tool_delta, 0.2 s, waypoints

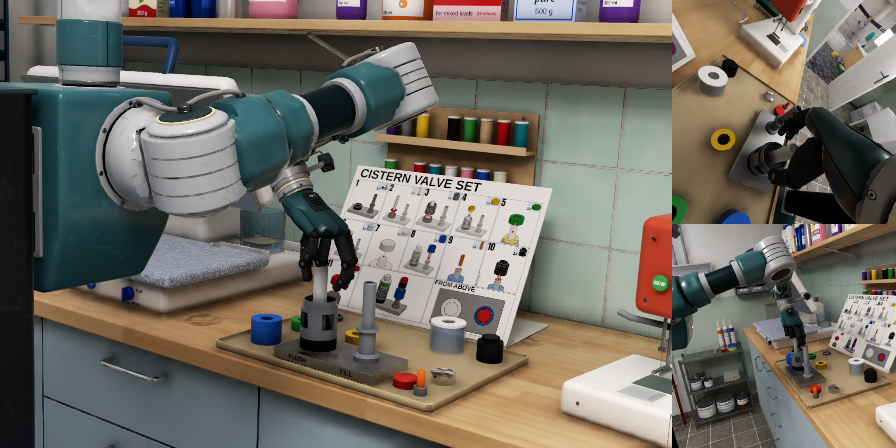R -2 334 1413, 1 100 1, 74 0 -68, 54, tips 14 10 124, 25 78 125, 7 79 126, -10 43 56, -22 41 51. Base. Camera 469, 1 17 99, 100 -4 0

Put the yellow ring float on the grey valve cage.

R540498507500500475510t501497500i499508500m500507500r500497505l500498504 B500500500
